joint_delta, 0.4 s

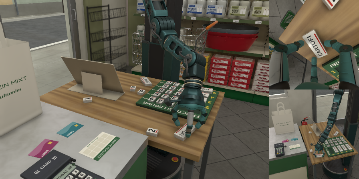R joints -62 37 43 -28 -48 -134, 371 461 32, 0 0 -100, -88 -48 0, 66, tips 0 -42 152, 36 21 152, -36 21 153. Torso joints 811. Base. Camera 1018 752 500, -69 -59 -42, -65 76 0

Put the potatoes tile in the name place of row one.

R501517440479539530501t500500500i501501500m499500500 B500500500
